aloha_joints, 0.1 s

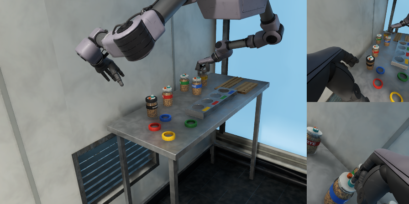R joints -20 33 97 66 -29 -38, 402 -379 138, 25 16 -95, 90 33 29, 0, tips 21 44 80, 21 49 125, 5 43 74, -11 40 66, -27 37 59. L joints -15 64 116 100 -61 -18, 353 329 321, -32 -38 -87, -77 64 0, 96, tips 15 12 123, 26 -105 124, 5 -106 125, -16 -106 122, -40 -102 103. Torso joints 742. Base. Camera -521 1059 687, 63 -67 -39, -75 -66 -7
[-0.257, 1.119, 2.019, 1.748, -1.061, -0.320, 1.00, 0.015, 0.012, 0.123, 0.026, -0.105, 0.124, 0.005, -0.106, 0.125, -0.016, -0.106, 0.122, -0.040, -0.102, 0.103, -0.341, 0.572, 1.699, 1.150, -0.502, -0.669, 0.00, 0.021, 0.044, 0.080, 0.021, 0.049, 0.125, 0.005, 0.043, 0.074, -0.011, 0.040, 0.066, -0.027, 0.037, 0.059, 0.742, 0.000, 0.000, 0.000]

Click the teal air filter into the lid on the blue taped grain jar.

[-0.268, 1.141, 2.023, 1.764, -1.044, -0.323, 1.00, 0.015, 0.012, 0.123, 0.026, -0.105, 0.124, 0.005, -0.106, 0.125, -0.016, -0.106, 0.122, -0.040, -0.102, 0.103, -0.338, 0.557, 1.686, 1.129, -0.517, -0.666, 0.00, 0.021, 0.045, 0.080, 0.020, 0.047, 0.125, 0.005, 0.043, 0.074, -0.011, 0.039, 0.067, -0.027, 0.037, 0.059, 0.741, 0.000, 0.000, 0.000]
